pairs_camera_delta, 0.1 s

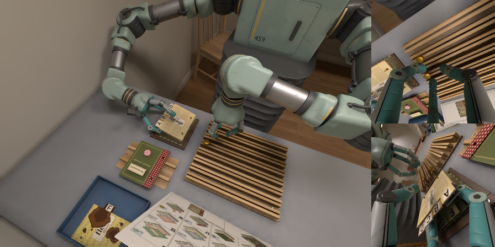R -60 -15 665, 87 50 2, -29 47 84, 65, tips 0 -41 147, 34 24 147, -35 20 147. L 120 25 599, -2 59 81, 93 31 -20, 32, tips 0 24 147, 21 -12 146, -20 -12 147. Base. Camera 588, 2 -59 -81

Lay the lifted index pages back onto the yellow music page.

R: position x=-17 y=-10 z=+4 rotation rx=+0.0 ry=-0.6 rz=-2.4 grip=+1 thumb thumb_x=+0 thumb_y=+0 thumb_z=+0 index index_x=+2 index_y=+0 index_z=-1 middle middle_x=+1 middle_y=-1 middle_z=-1 | L: position x=+0 y=+0 z=+0 grip=+1 thumb thumb_x=+0 thumb_y=+0 thumb_z=-1 index index_x=+1 index_y=+0 index_z=+1 middle middle_x=+0 middle_y=+0 middle_z=+0 | base forward=+0 left=+0 turn_left=+0.0
